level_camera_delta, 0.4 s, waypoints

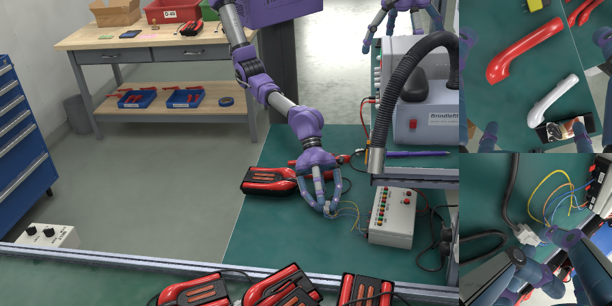R 168 900 1072, 5 67 -74, -19 -73 -66, 56, tips 0 34 124, 20 0 183, 0 110 179, -13 0 179. L 446 503 1292, 0 100 0, -100 0 -6, 195, tips 0 110 179, 110 0 179, 0 -110 179, -110 0 179. Camera 926, -7 53 84, 99 13 0

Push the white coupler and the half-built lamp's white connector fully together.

R502502503513515495501t500500500i495500498m500500501r505500498 L500500500
